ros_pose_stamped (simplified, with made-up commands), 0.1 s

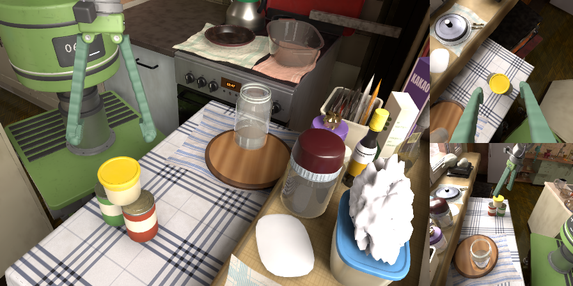R 659 -130 1003, 20 -19 -96, -52 -85 6, 113. Camera 1147 -307 1397, -57 51 -65, 65 76 3
pose: {position: {x: 0.6590, y: -0.1300, z: 1.0033}, orientation: {x: 0.955, y: -0.261, z: 0.124, w: 0.067}}
gripper: {position: 0.1131}

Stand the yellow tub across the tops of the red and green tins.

finished: true
